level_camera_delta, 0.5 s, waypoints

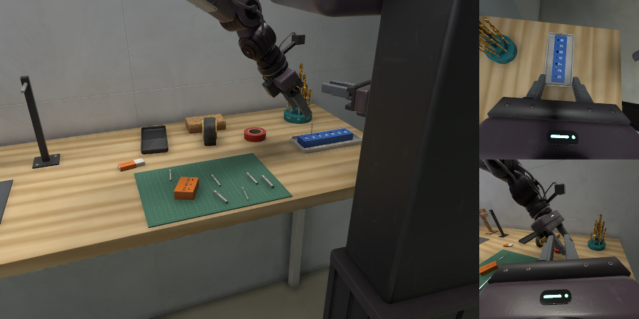R 204 249 842, -69 3 72, 73 1 69, 20. L 151 327 926, 54 82 19, 35 -1 -94, 54. Base. Camera 1239, 0 46 89, 100 1 0

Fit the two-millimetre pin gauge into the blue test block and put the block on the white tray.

done
